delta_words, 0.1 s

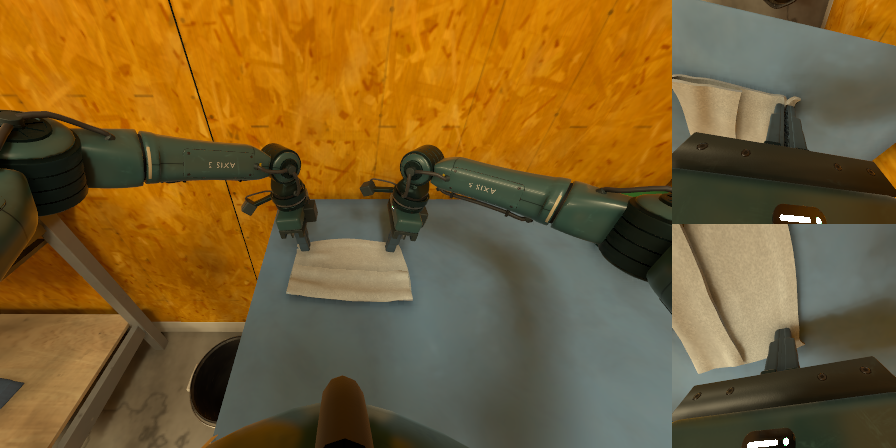R 126 430 427, -13 99 1, 6 0 100, 0. L -72 430 431, 15 99 0, 5 -1 100, 3. Base. Camera 1246, 0 65 76, 100 0 0

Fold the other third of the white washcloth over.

R right 1 down 3 near 1 tipaway 0 open 3 L down 2 tipaway 0 open 3 B500500500
